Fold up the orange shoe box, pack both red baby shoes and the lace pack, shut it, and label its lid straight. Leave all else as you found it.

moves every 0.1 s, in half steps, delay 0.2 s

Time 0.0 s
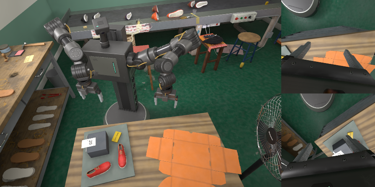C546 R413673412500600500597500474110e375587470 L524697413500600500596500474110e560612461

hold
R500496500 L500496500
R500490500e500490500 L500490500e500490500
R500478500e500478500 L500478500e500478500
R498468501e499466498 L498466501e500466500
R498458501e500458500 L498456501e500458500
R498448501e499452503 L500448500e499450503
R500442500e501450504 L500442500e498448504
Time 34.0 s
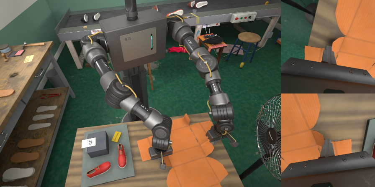C546 R510717336499600500403499475000e467621371 L585717356501600500403501474000e574625413

R548500514 L451500487
R547504509500500493500 L451510487497500507500
R544510509503500483500 L453516488495500518500
R540518509507500474500 L459516489493500526500
R538522510509500470500 L462522490493500529500
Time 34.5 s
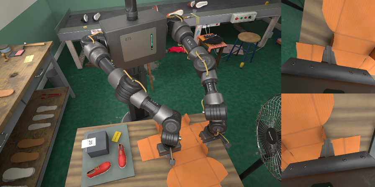C546 R521715340501600500403501475000e476621377 L574715354499600500403499474000e570624411

R533528509507500471500 L466528492492500527500
R529530507506500477500 L473530492493500522500e489536505
R523536506504500485500 L477538494496500515500e467540501
R523540506 L478542496e449540496
R515540504 L485540496e457534500
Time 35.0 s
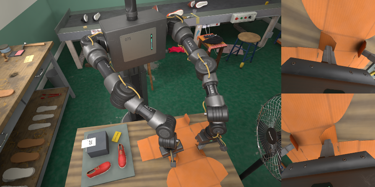C546 R530722342523597507406524475000e470628374 L565722351477597494406476475000e569631413

R509530503 L491530497e469526501
R504518499 L496518498
hold
hold
hold
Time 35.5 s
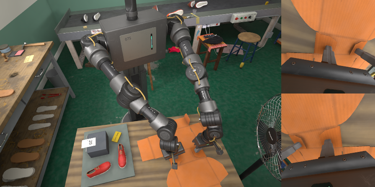C546 R533728343525597507407526475000e476634380 L562728351475597493407474475000e562636413

hold
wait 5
R491488497498500504500 L511490502502500496500
R471456493496500512500 L529456507504500488500
R444430485493500522500 L555430514507500478500
R422426480492500527500 L575424522508500473500
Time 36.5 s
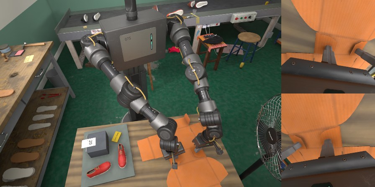C546 R532728343524597506406525475000e475633379 L562728351476597494406475475000e562636413

R405446484493500526500 L589446536508500473500
R393474492497500521500 L596472546505500479500
R387496504498500516500 L595494559504500488500
R385504515498500511500 L591504571503500491500
R387508533498500508500 L583508584
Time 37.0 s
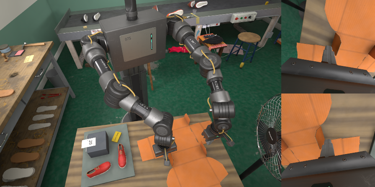C546 R511715339505600501403505475000e458618366 L583715358496600499404496474000e584623417

R391510546e392490472 L571510595501500497500
R402512551 L560512592e598510581
R419512545 L546514580
R445510532 L531510554
R474506515 L514504524
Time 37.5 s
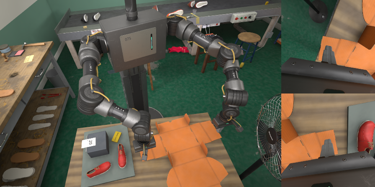C546 R485717348500600499403500475000e432617359 L601717379500600500403500474000e610624435

L504502507
hold
hold
R484524508 L511524517
R471546515 L520546530
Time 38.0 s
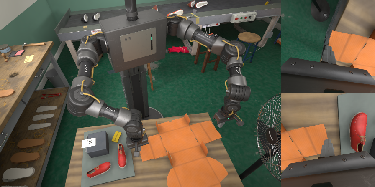C546 R480718351500600500403500475000e429617359 L604718384500600500403500474000e613624438

R471558515 L517558529
R490548507 L505548511
R501536504 L497536502
R505522504 L494522499
R509510503 L489508498
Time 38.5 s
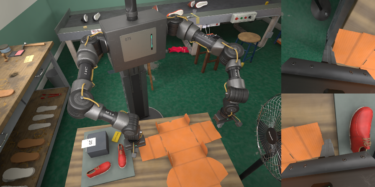C546 R476727353500600500403500475000e426623360 L607727388500600500403500474000e614629441

R515504504 L486500497
R517502503 L486498497
R515500504 L491498497
R511496502 L496496498
R511488502 L495488496
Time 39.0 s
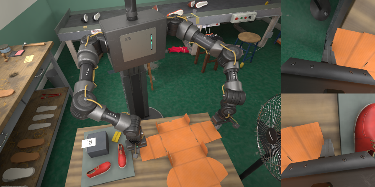C546 R478730354500600500403500475000e429626361 L604730388500600500403500474000e612631440

R508478502 L493480497
R509470503 L491472497
R512464504 L486466497
R517460503 L482462495
R522458507 L477460494
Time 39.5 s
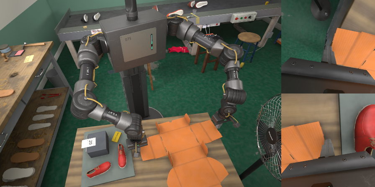C546 R479726354499600500403499475000e429622360 L604726387501600500404501474000e613628440

R527460508 L472460490
R533464509 L466464489
R541468511 L462468490
R547474512e536480503 L456474489
R549480513 L453482488e484482477
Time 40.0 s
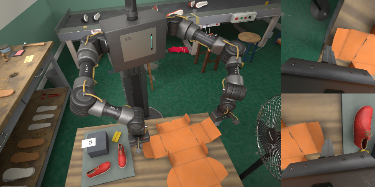C546 R483717355499600500403499475000e431618359 L599717386500600500403500474000e614624439

R552488513 L449488486e479478473
R552494513 L449494486e479484476
R536500510 L464500490
R515500504 L483500497
R501482509 L496482508e507480503
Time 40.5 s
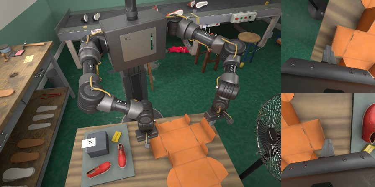C546 R494712358500600500403500475000e441614361 L588712383500600500403500474000e610620434

R496464519500502500500 L493464514500496500540e512460507
R495466535496514498500 L483466507500472500540e501468494
R495484549494530494500 L471482496500446500540e485478481
R494500567491548494500 L464498483502428499540
R494502574488560493500e508504502 L463500474500422500540
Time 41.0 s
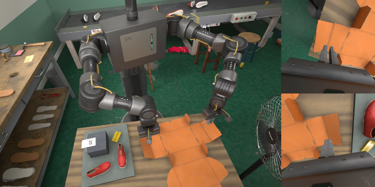C546 R496707362500600499403500478000e441611360 L585707384500600500405500468016e610614434

R495506583487564492500e531492506 L460506476500418500535e468508471
R496504584489566491540e552480513 L461508478500418500500e467506472
R501510584489566488540e561496515 L458510480500418500500e464512471
R502516578490568485540e571504522 L453518481500416500500e462518472
R505522572492566484540e579512529 L448528480500418500500e458520473
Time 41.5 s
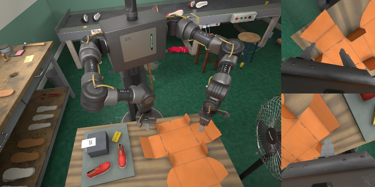C546 R494708380504599489403507524000e445612361 L576708379500600500444500417080e603615428

R508524569492566484540e594510536 L445538479500420500500e453532474
R508526569490566482500e607510551 L449562481500428500500e450550476
R511528567490566482500e611518561 L454578485500438500500e447564482
R521538560492564481500e600536566 L470578491500462500500
R536546550492562481500e584554564 L484562494
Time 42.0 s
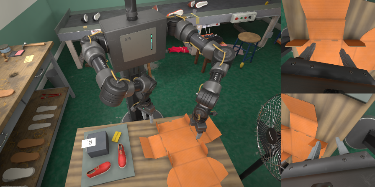C546 R496713398508597477433523571054e466614369 L563716374500600500509500400080e592622421

R540546531494548484500e557552553 L496544498497498499500
R536538514495532489500 L497530499
R521522503498516494500 L501516502
hold
hold
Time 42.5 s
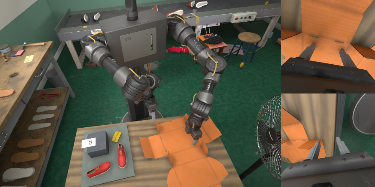C546 R504723409509594467475534590054e484625383 L559730373500600500526500403080e585632420

L500512500500500500500
hold
hold
hold
hold
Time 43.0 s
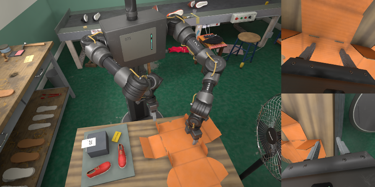C546 R504724409509594467476534591054e484625383 L559730373500600500526500403080e585632420

hold
R501502497
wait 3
R503500491
R505500482
R505494479
R505486482
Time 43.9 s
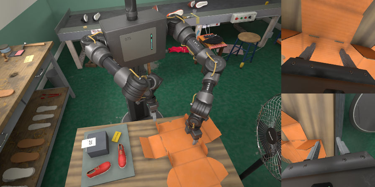C546 R504724408509594467476534591054e483625383 L559730373500600500526500403080e585632420

R507476481497500499500
R507472474
R509470467494500499500
R511472459
R514476452494500499500
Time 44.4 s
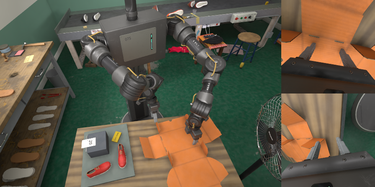C546 R506718402509593465476536590053e481619380 L559730373500600500526500403080e585632420

R516480446494500499500 L501512502
R517490443494500499500
R517496443494500499500
R516504448493500497500
R514508452493500497500e490496492
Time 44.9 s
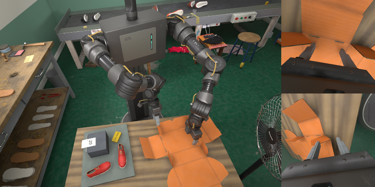C546 R509714392510592461476540588054e478615377 L559730373500600500526500403080e585632420

R512512461494500499500
R509512467496500501500
R509510470
R510506472
R510502472502500499500
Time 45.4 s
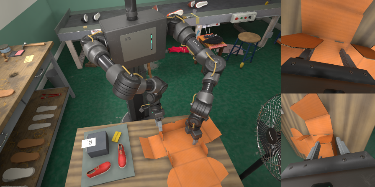C546 R512714381511589456477546586054e475614375 L559730373500600500526500403080e585632420

R512498478
R515500487503500501500
R521502495504500502500
R524504503509500503500
R524506503517500503500
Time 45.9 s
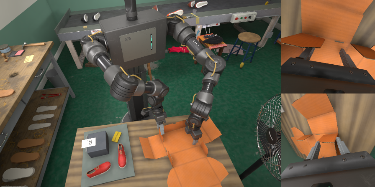C546 R515714377511590457477544587054e474614374 L559730373500600500526500403080e585632420

R519510504528500505500
R512514504534500508500
R505514511537500509500
R500512517537500509467
R496510519536500507500
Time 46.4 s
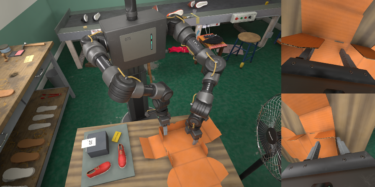C546 R518716379506597475475525593054e471614372 L559730373500600500526500403080e585632420

R495508518534500508500e492504496
R498504511e493500497
R499502503509500503500
hold
R501500497500502500479
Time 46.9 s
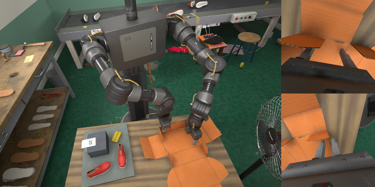C546 R517718383500600500474500596021e467616370 L559730373500600500526500403080e585633420

hold
R501502497500500500500
hold
hold
hold
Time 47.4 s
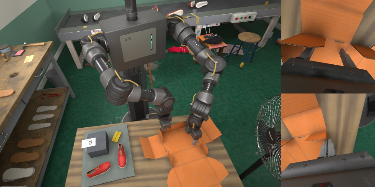C546 R518718383501600500474500597002e467616370 L559730373500600500526500403080e585633420

hold
R500506500
R500508500
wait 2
L504482495500500500460
L508452487500500500460
L518414469496500498460
L526398453491502497460
L541408429479500495460
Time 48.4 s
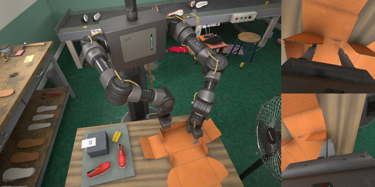C546 R518718383501600500474500597002e467616370 L561722370500600499526499404056e587627419

L555432405471500493500
L562464388466500492500
L559490383467500491500e479496490
L548518396471500493500e466516485
L535536412477500494500
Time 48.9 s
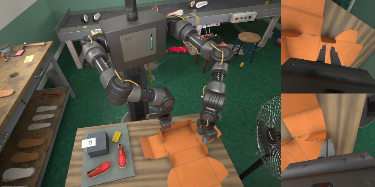C546 R518718383501600500474500597002e467616370 L572707351505598480525479406016e589619419

L518558452487500495500
L505562487
L496544512
L495512521
L494488523498500501500
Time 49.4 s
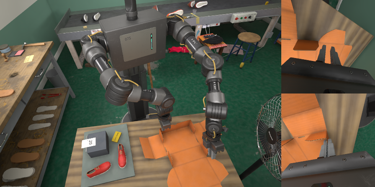C546 R518718383501600500474500597002e467616370 L577718338509594468524466409016e580627416

L495478521
L495474525
L491474530
L490474536
L488478539
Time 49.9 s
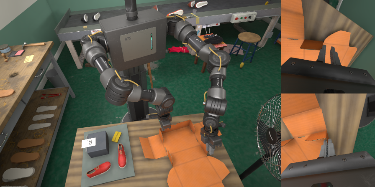C546 R518718383501600500474500596002e467616370 L576713343509594467524465409016e588624419

L487484542
L487488542
L487492542
L489498544e526492517
L487504542
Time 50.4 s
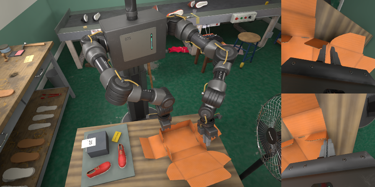C546 R518718383501600500473500596002e467616370 L573708354509594466525465410016e598621425

L491508537
L491512533
L493514529503500501520
L491516530517500503500
L491516530530500509540
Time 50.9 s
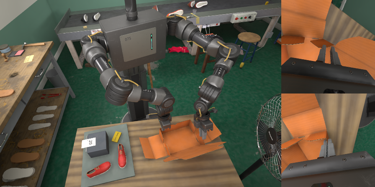C546 R518718383501600500473500596002e467616370 L570709363509594467525466409016e602621428

L490514531539500512533
L489510534541500511540
L489508537533500509500
L488510539526500507509
L494516531
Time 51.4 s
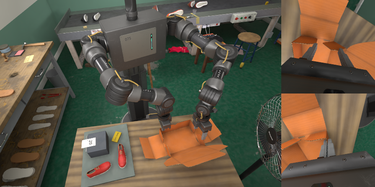C546 R518718383501600500473500596002e467616370 L567711371502600493526493404080e596620423

L498522518508500502491
L499526513
L499526510506500501493
L498526508
L501522504503500501496
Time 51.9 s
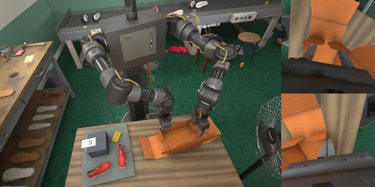C546 R518718383501600499473501596002e467616370 L566712376500600498526498403063e597621424

R499510498 L499520503
hold
L501516502
R501510497
hold
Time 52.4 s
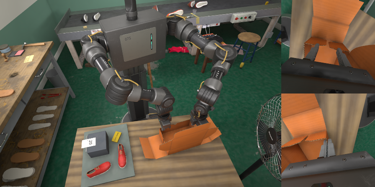C546 R518718383501600499473501596002e467616370 L565713377500600498526498404058e597622424

hold
R501506497501502502523
R499498498
R499472498
R495444496501498502492
R480426485498478501500
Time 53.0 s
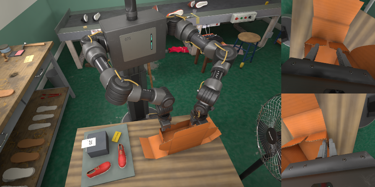C546 R517717383500600500474501596016e467616370 L565713377500600499526499404058e597622424

R462430472496456501500
R447454461494436502500e456434481
R442480457492426503500 Le495502496
R441496455492422503500
R443498454492424503500
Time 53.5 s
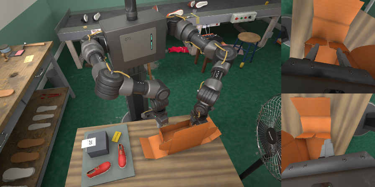C546 R508703377500600495440504580000e459600366 L565713377500600499526499404058e597622424

R439502449493424504500
R439502445492424506500
R438506436492424506500e433500483
R435512428490422507500e416520479
R434522419490422507500e410532481
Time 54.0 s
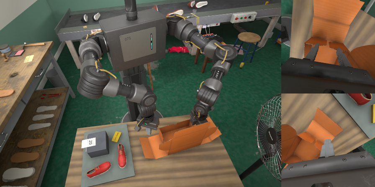C546 R493702364502599489404505527000e445596362 L565713377500600499526499403058e597621424

R435536421493428507500e418548485
R454570442500448507500
R474600465507468507500e484588498
R493608486511486505500e505594504
R502586496508496502500e509578506
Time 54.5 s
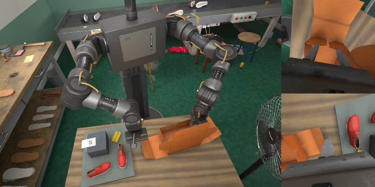C546 R480715349503599488403500476000e430609359 L565713377500600499526499403058e597621424

R513538501498500497500
R521492503486500490500
R527470504479500483500
R528468505480502477500
R533466507480502475500
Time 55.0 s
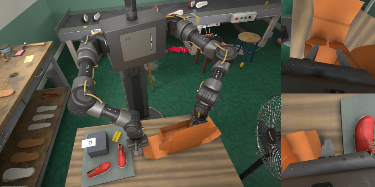C546 R482722349508598484403503474000e428617359 L565713377500600499526499403058e597621424

R536466507482502473500
R543468510480504475500
R547470509482504473500
R552472513482504473500
R551474511486506476520
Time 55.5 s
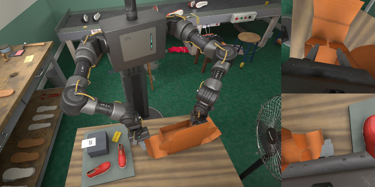C546 R490715351526592469405518475000e422616359 L565713377500600499526499403058e597621424

R547476512493504478500
R542474508499500481540e496500501
R539480508504500485500e496498498
R541486506504500485540e503504501
R544500509504500485531e503516501
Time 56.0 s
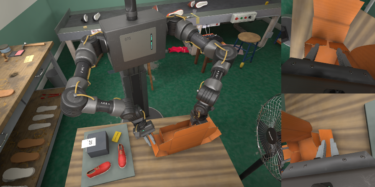C546 R501708354541583462409534476022e421618359 L565713377500600499526499403058e597621424

R544508509504500485533
R546516510505500487500
R546522510505498489496
R549526513503498493500
R552524513499500498476
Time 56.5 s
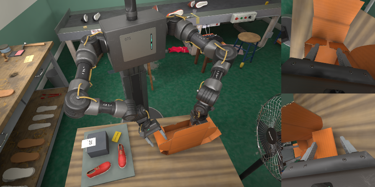C546 R512709357551579465414546477077e423624360 L565713377500600499526499403058e597621424

R548520511497500509500
R537518509496500519489
R527516504493500529500
R513518501490500536495e603478517
R506520498490500536500e600484524
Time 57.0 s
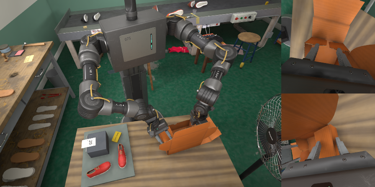C546 R522714360544582463410537476049e440626362 L565713377500600499526499403058e597621424

R503522498491500533494
R501526497493500529500
R498528497495500528492 L502516499
R493528497496500522500
R496530498497500517495
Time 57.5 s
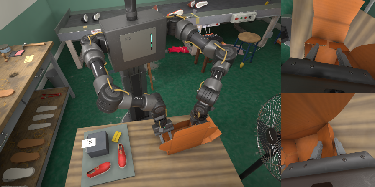C546 R521718360521588457404510474032e459624368 L565713377500600499526499403058e597621424

R492528496498500511500
R489526495498500508497
R486520493
R486518493499500503476
R487512492
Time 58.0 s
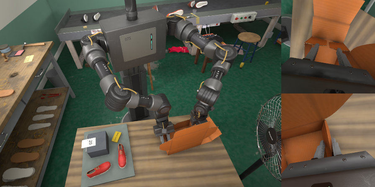C546 R520723360513588455403500474024e464627370 L565713377500600499526499403058e597621424

R488506493500502500500
R494502494
R494500494
L502516499502500499500
hold
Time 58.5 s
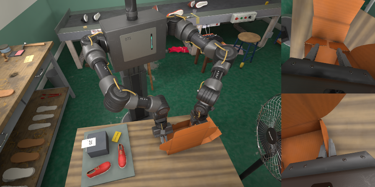C546 R518724359513588455404500473005e463628370 L565713377500600499526499403058e597621424

hold
hold
R497508495500502500509
R499514496
R499520496
R499526496501502502509 L503516501
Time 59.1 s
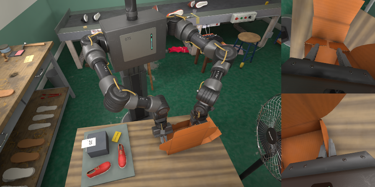C546 R518724359513588454404500474006e463628370 L565713377500600499526499403058e596621423

R499530496 L503512501
R499528496 L504508499
R500530493497500499500 L504500499
R500530493496500501509 L504490499e504482499
R500530493 L502480496e503470498
